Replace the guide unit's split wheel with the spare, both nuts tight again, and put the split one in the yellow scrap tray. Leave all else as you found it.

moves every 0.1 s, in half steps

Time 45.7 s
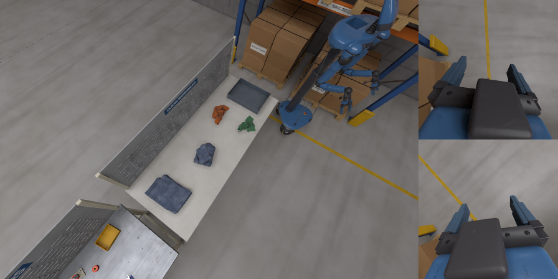C565 R889885514522574437406500467094e844881613 L999886585546574451428500431094e935881669

B539497461
B540497461
B541497460
B541496458
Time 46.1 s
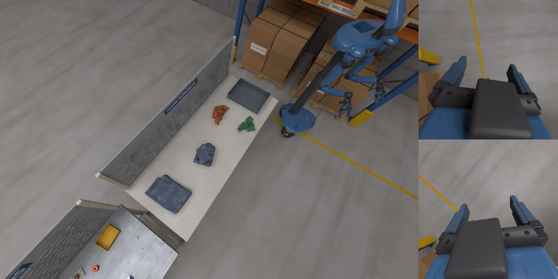C565 R880885498515574435402500479094e848881602 L999886554540574446420500441094e945881646

B541496458
B542496458
B543497458
B543497457
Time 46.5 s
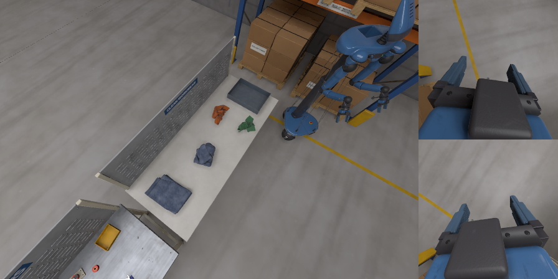C565 R868886483506574433400500492094e850881590 L996886522532574441412500452094e952881621

B543496456
B543496457
B544496457
B544496456
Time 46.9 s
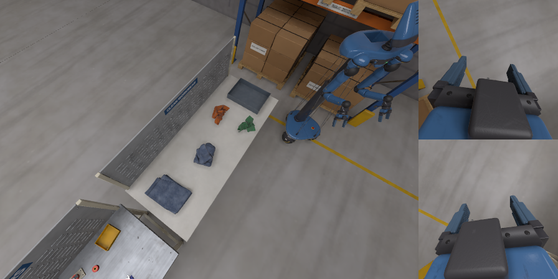C565 R854885469497574433400500505094e850881577 L986886490524574438407500464094e955881595

B544496456
B543497457
B543497457
B543496457
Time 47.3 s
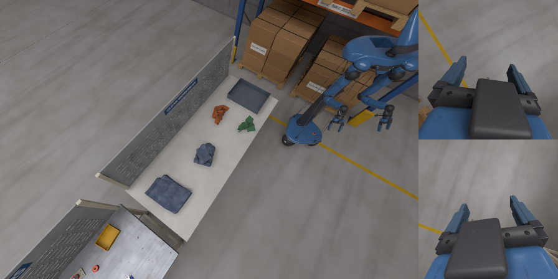C565 R838886457488574434402500519094e849881565 L972886460515574435403500477094e955881568

B543496457
B541497458
B541497459
B541496460
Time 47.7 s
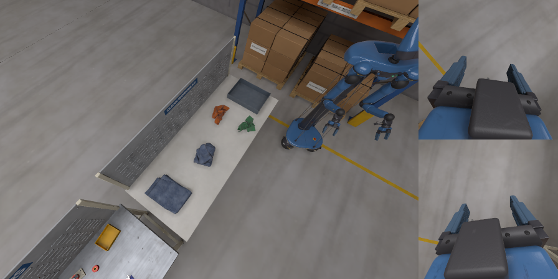C565 R821886447479574437405500532094e846881553 L954886433507574433400500490094e952881542

B540496460
B539497460
B538497462
B538497463
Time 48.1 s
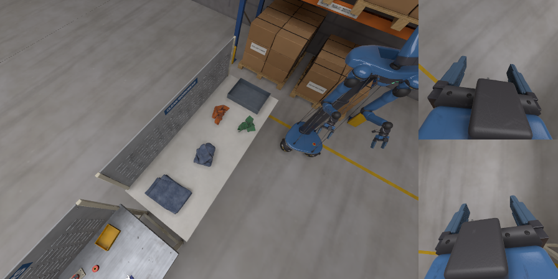C565 R804886441471574440410500543094e842881543 L934886410498574433400500502094e946881518

B536497464
B535498465
B534498466
B533498467
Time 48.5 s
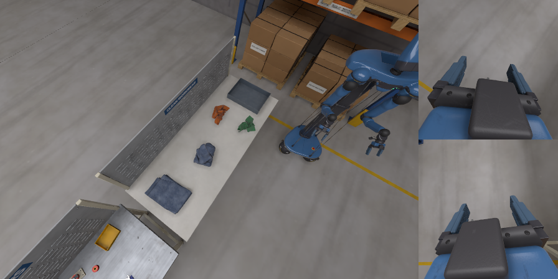C565 R788886436465574443415500553094e837881533 L914886392491574434401500513094e938881498

B531497468
B530497470
B529498471
B527499473
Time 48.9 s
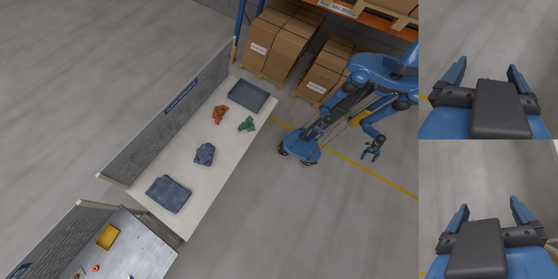C565 R774886434460574447420500561094e833881526 L895886378485574435403500523094e929881481

B526498474
B524498476
B522499478
B521499479
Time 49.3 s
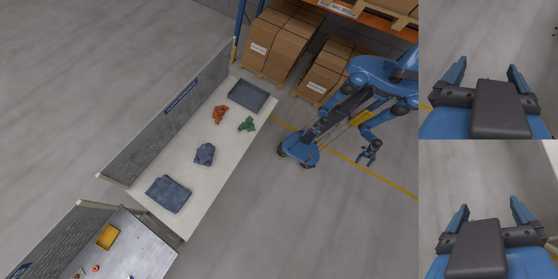C565 R763886433456575450425500566094e828881521 L880886368480574436405500530094e921881469

B520499481
B517499483
B515499484
B514499486
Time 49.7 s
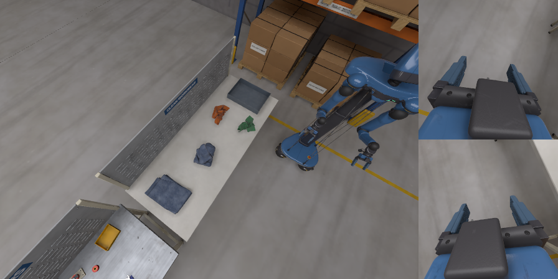C565 R755886433453575453429500571094e825881517 L868886361476574437406500535094e915881460

B513499488
B510499490
B508500491
B506500493
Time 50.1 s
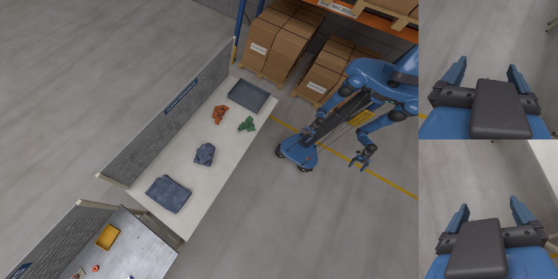C565 R750886434452575454432500573094e823881515 L860886358474574438408500539094e910881455

B505500496
B503500498
hold
hold
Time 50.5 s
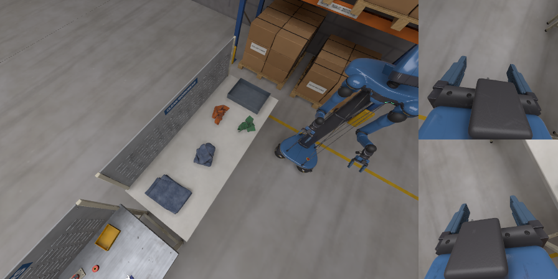C565 R749886434451574455432500573094e822881514 L858886357474574438408500539094e909881453

hold
B501500500
B502500500
B505500500
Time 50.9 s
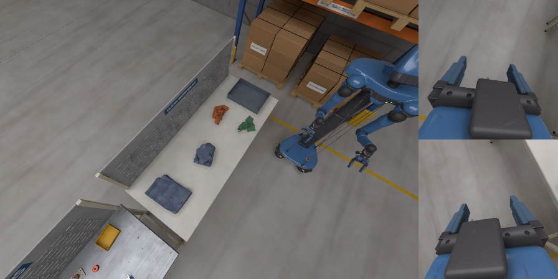C565 R749885434451574454432500573094e822881514 L858885357474574438408500539094e909881453

B507500500
B509500500
B511500500
B514500500
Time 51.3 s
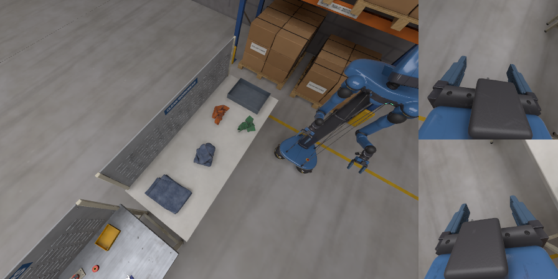C565 R747886430451574454432500573094e820881511 L856886354474574438408500539094e907881449

B515500500
B517500500
B519500500
B522500500
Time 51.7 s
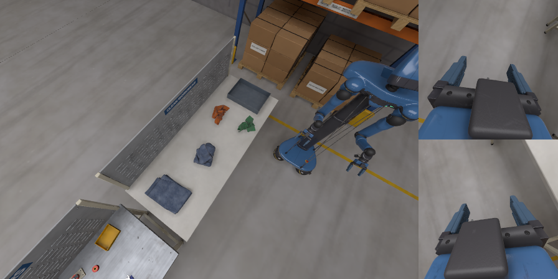C565 R742885424451574454432500573094e815881504 L852885347474574438408500539094e902881443

B523499500
B525499500
B527500500
B529500500
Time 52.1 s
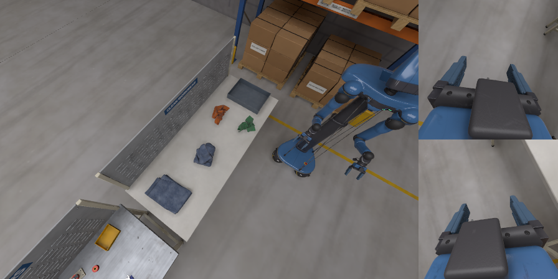C565 R735886415451574454432500573094e809881495 L845885338474574438408500539094e896881434

B530500500
B531500500
B533500500
B534500500
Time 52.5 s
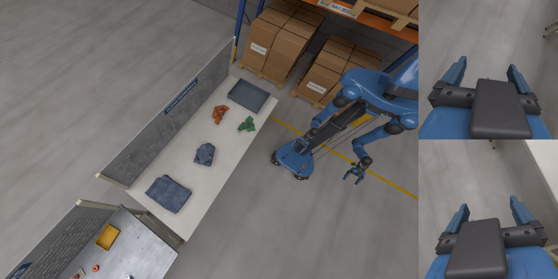C565 R727885403451574455432500573094e800881484 L837886327474574438408500539094e888881423

B536500500
B537499500
B538499500
B539500501
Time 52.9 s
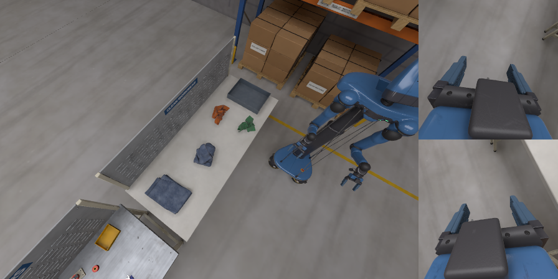C565 R718886390451574455432500573094e791881470 L827886313474574438408500539094e878881409

B540500501
B541500500
B541500500
B542500500
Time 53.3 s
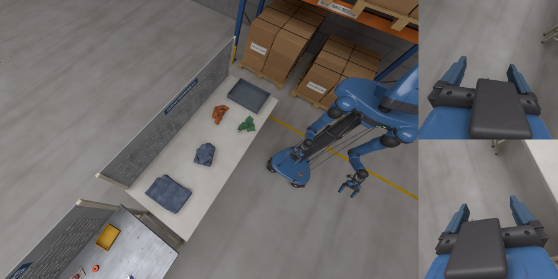C565 R707886375451574454432500573094e780881455 L817886298474574438408500539094e868881394

B543499500
B543499500
B543500500
B543500500
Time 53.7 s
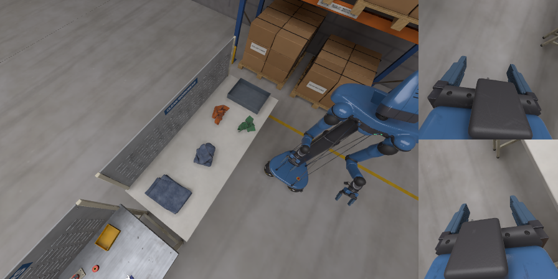C565 R696886359451574454432500573094e769881440 L805886283474574438408500539094e856881379

B543499500
B543499500
B543500500
B543500500
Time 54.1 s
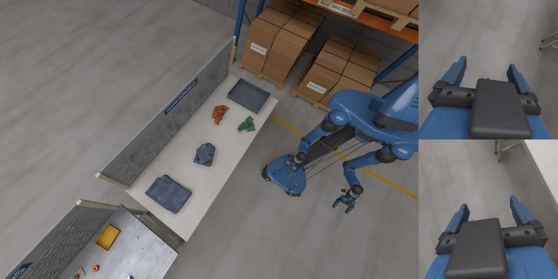C565 R685886344451574454432500573094e758881424 L794886267474574438408500539094e845881363

B543500500
B542500500
B541500500
B541499500
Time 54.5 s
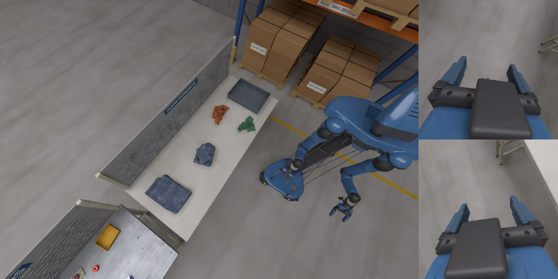C565 R674886328451574455432500573094e747881408 L783886251474574438408500539094e834881348

B540499500
B539500500
B538500500
B537500500
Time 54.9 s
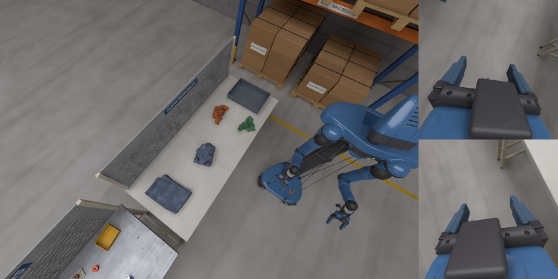C565 R663886314451574454432500573094e736881394 L773886237474574438408500539094e824881333

B535500501
B534500501
B533499500
B531500500
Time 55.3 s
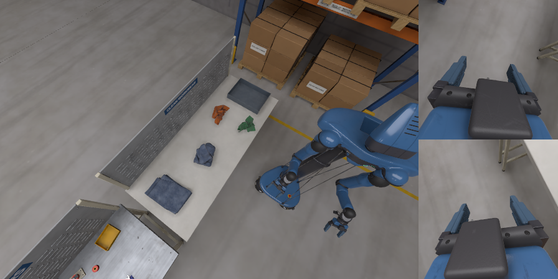C565 R655886301451574454432500573094e727881381 L764886224474574438408500539094e815881321

B530500500
B528500500
B526499500
B525500500
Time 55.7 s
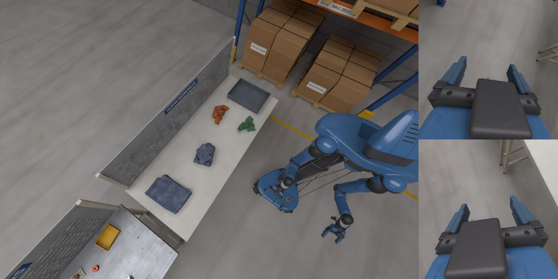C565 R647886290451575454432500573094e720881371 L757886214474574438408500539094e808881310

B523500500
B521500500
B519500500
B517500500
